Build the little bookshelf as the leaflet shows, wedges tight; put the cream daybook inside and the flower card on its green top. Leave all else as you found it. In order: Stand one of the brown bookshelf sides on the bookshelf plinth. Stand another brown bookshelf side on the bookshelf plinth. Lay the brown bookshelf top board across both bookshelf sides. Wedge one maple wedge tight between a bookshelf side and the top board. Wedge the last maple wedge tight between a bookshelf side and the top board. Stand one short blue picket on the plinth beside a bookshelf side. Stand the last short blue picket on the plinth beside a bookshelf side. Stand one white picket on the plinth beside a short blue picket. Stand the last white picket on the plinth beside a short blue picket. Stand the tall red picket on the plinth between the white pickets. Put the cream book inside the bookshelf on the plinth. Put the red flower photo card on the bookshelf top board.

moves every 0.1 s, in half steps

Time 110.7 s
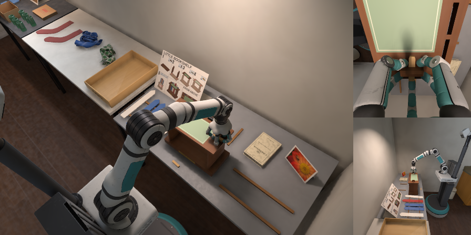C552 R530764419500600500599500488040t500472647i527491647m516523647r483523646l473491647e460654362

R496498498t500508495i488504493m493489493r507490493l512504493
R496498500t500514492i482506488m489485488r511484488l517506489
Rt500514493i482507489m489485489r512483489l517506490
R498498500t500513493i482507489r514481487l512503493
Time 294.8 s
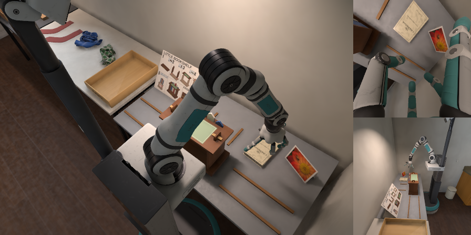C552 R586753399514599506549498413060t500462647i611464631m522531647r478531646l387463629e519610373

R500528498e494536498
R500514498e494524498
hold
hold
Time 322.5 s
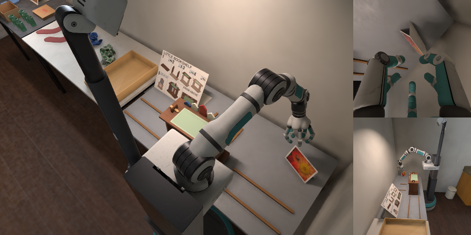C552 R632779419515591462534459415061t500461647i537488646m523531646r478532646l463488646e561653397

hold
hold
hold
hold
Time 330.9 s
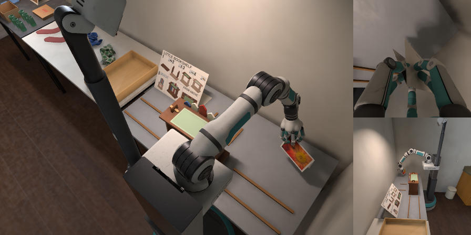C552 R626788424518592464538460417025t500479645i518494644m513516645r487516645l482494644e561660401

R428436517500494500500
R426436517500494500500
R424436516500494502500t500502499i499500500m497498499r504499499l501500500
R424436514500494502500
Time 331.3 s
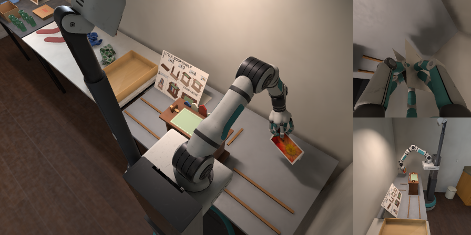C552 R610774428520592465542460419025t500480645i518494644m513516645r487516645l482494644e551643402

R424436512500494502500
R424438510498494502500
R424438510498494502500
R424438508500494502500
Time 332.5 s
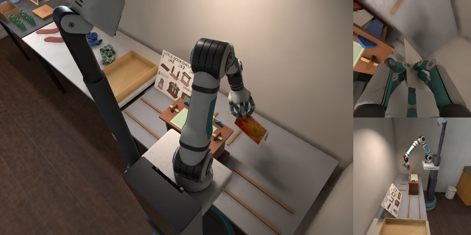C552 R557736434525592468555460427024t500480645i518494644m513516645r488516645l483494644e513610386

R414452496498494500500
R412458496500492502500m496499498r505499498
R410464496500492502500
R408468500498494500500
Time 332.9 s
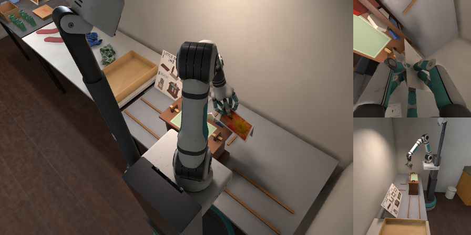C552 R537727433527591469559459430024t500480645i518494644m513516645r488517645l483494644e504604378

R408476506498494500500t500500501r504499499
R406486510498494502500
R408496516498494502500
R410504524500492500500
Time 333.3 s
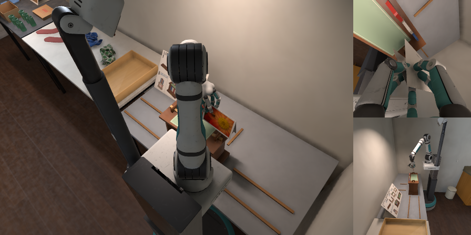C552 R517725437529591470562458434025t500479646i518494644m513516645r488517645l483494644e497603376

R411512532500494500500
R415520536498494500500
R419528540498494500500
R425530543500494502500
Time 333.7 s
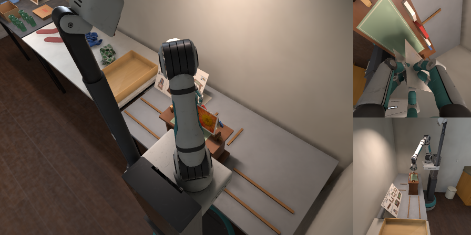C552 R498730446532590470565457438025t500479646i518494644m513516645r488517645l483494644e491607385

R437532537500494502500
R451534531
R464534523502498500500
R476530516502498500500
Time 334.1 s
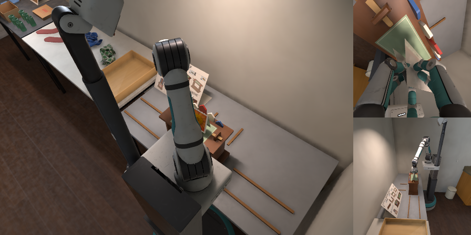C552 R488738453533590471567456440025t500479646i518494644m513516645r488517645l483494644e485613395

R488524508
R496518500
R500510498
R500504498
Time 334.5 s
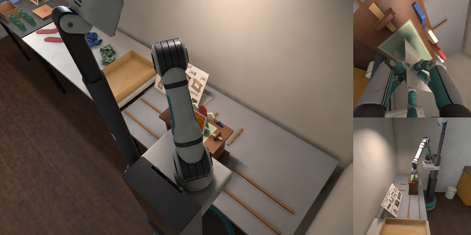C552 R487742454532590471567457440025t500479646i518494644m513516645r488517645l483494644e484615398

R500502498
hold
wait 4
R502498496
Rt500501499m496499499
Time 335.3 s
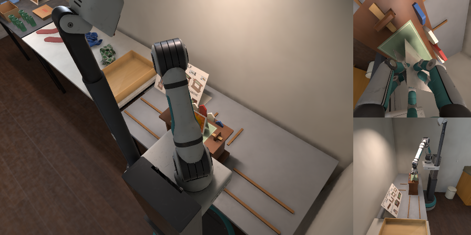C552 R487742454532590471567457440025t500479646i518494644m513516645r488517645l483494644e484615399

hold
hold
R500500496
R500502498
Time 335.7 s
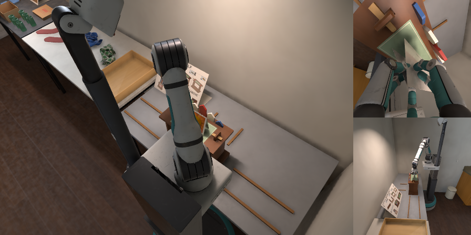C552 R487742453532590471567457440025t500480645i518494644m513516645r488517645l483494644e484615399

R500506498498500500500
R502510498
R502510498
R500506498
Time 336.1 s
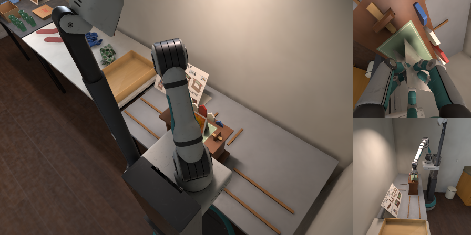C552 R487744454532590470567456440025t500480645i518494644m513516645r488517645l483494644e484617400

R500502498
hold
R502500496
hold
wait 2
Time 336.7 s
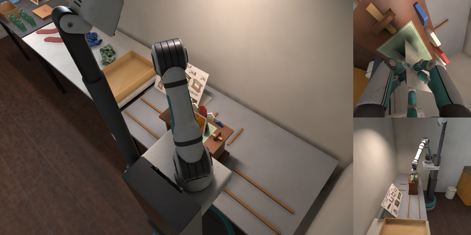C552 R487745454532590470567456440025t500480645i518494644m513516645r488517645l483494644e484617401

Rm498500499r502499499
Rt500499500m499500500r500499500
Ri501500500m500501500r500501500l499500500
Rt500499500m501501500r500501500
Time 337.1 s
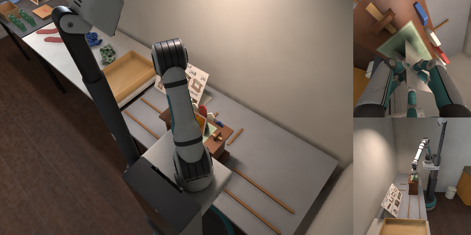C552 R487745454532590470567456440026t500479645i518494644m513517645r487517645l483494644e484617401

Rt500499500i502499500r500502500l498499500
Rt500498500i502499500m501502500r500502500l498499500
Rt500493500i505498500m503505500r497506500l495498500
Rt500488501i510497502m506510501r494510501l490497502
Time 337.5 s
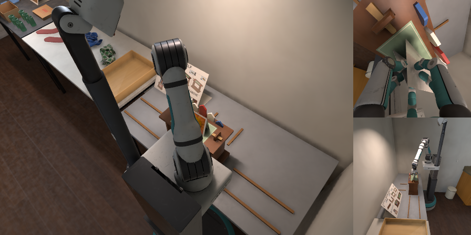C552 R487745454532590471567456440034t500475645i521493644m516520645r485520645l479493644e484617401

Rt500485501i514496502m507512501r492512501l486496502
Rt500487501i515495502m507512501r492511501l485495502
Rt500489500i515495501m507510500r493510500l485495501
Rt500491501i512496501m506508501r494508501l488496501
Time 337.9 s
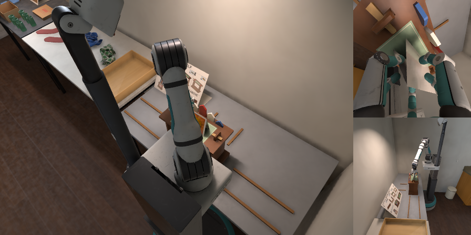C552 R487745454532590471567456440065t500459646i538488646m524533646r476533646l463488646e484617401

Rt500494500r496506500
hold
hold
Rl499500500
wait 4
R498494498
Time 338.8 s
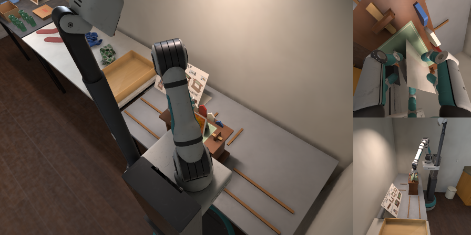C552 R487745454532590471567456440075t500454646i543486647m527536647r473537646l457486647e484617401

R496490500
R494482502
R494476504
R492470506
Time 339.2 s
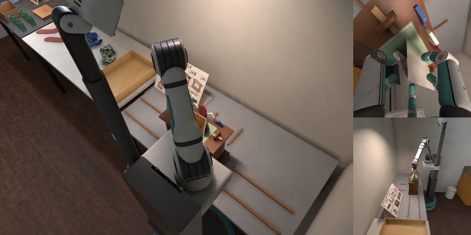C552 R486742455532590471567456440075t500454646i543486647m527536647r473537646l457486647e484616399

R490466508
R488458510
R488452508
R488448508
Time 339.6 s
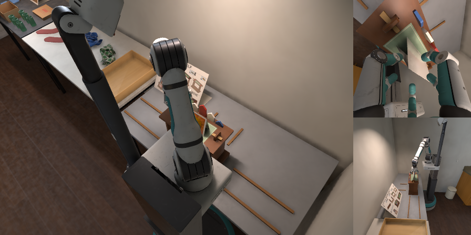C552 R483733457532590471567456440075t500454646i543486647m527536647r473537646l457486647e483614396

R488450508
R490462506
R494476504
R498488500
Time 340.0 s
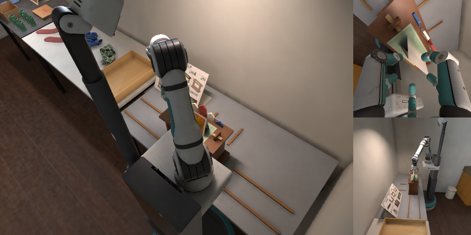C552 R481725459532590471567456440075t500454646i543486647m527536647r473537646l457486647e483613394

hold
hold
hold
R498496498t500497500i504499500m502503500r498503500l496499500
R492492498t500493500i507498500m504506500r496505500l493498500
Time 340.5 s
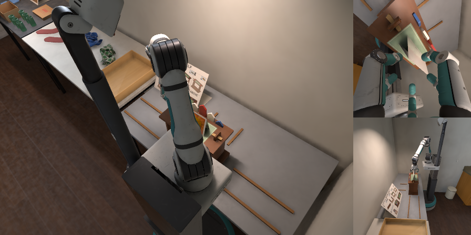C552 R480724459532590471567456440078t500453646i545486647m527538647r473539646l455486647e483613394

R482488500t500490500i510497500m506509500r494508500l490497500
R470484501502498502500t500489500i511496500m507510500r493509500l489496500
R456488505506494504500t500489500i511496500m507510500r493510500l489496500
R442496509510492506500t500489500i511496500m507510500r493510500l489496500
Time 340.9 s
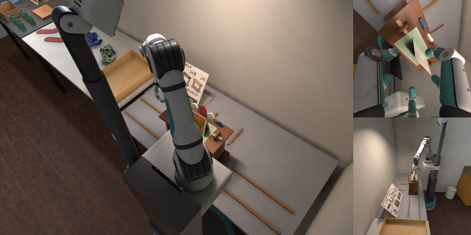C552 R472722461531591474570460441104t500439646i557481647m535549647r465549647l443481647e481613393

R430504513516488510500t500489500i511496500m507510499r493510500l488496500
R422512514520484514500t500488500i512496500m507510499r493509500l488496500
R418516512520482516500t500488500i512496500m507510500r493509500l488496500
R416516510520482516500t500489500i511497500m507510500r493509500l489496500
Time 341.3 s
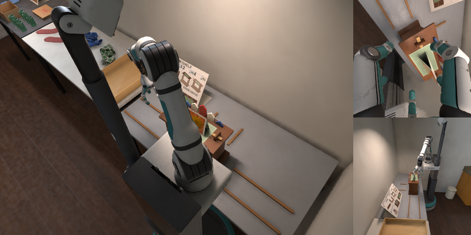C552 R455725465524597490580475445133t500425647i571477647m544561647r457560647l429477647e477612391

R414512508520484518500t500489500i511497500m507509500r493510500l489497500
R412510504520484518500t500489500i511497500m507509500r493510500l489497500
R412508498520484518500t500493501i509497500m506508500r494508500l491497500
R414504496520484518500
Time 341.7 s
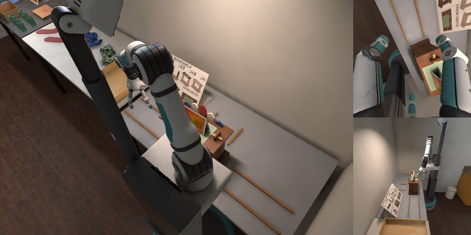C552 R434728467512599507588493454158t500412647i585473647m552572647r448572647l415473647e473612388

R424502494516486516500t500497500i502499500l498499500
R438502493512488514500
R458500493508492512500
R476498496506496508500
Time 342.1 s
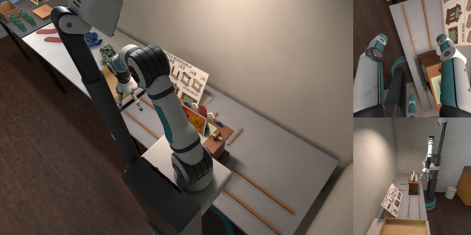C552 R422728466502599515592505460158t500410647i586472647m553573647r447573647l414472647e470611385

R490498496
hold
hold
hold
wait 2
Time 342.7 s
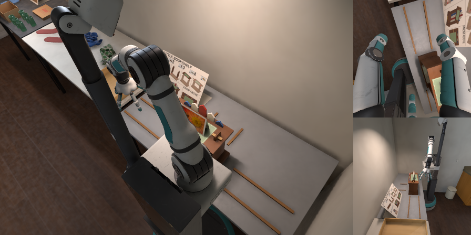C552 R421728466501599516592506461158t500410647i586472647m553573647r447573647l414472647e470611385

R504498500
hold
hold
hold
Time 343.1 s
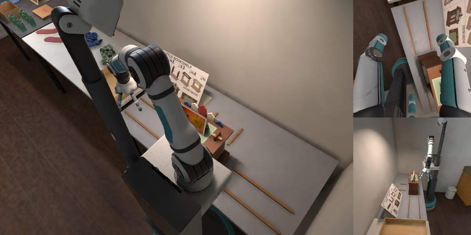C552 R421728466501599516592506461158t500410647i586472647m553573647r447573647l414472647e470611385

hold
hold
hold
hold
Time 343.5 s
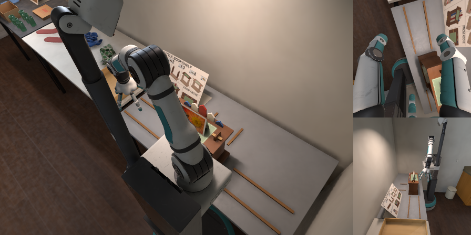C552 R421728466501599516592506461158t500410647i586472647m553573647r447573647l414472647e470611385

hold
hold
hold
hold
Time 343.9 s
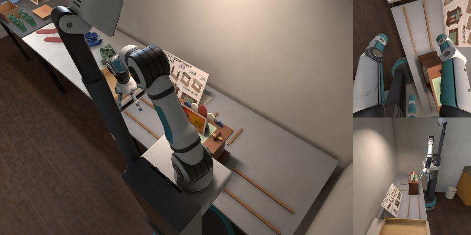C552 R421728466501599516592506461158t500410647i586472647m553573647r447573647l414472647e470611385

done
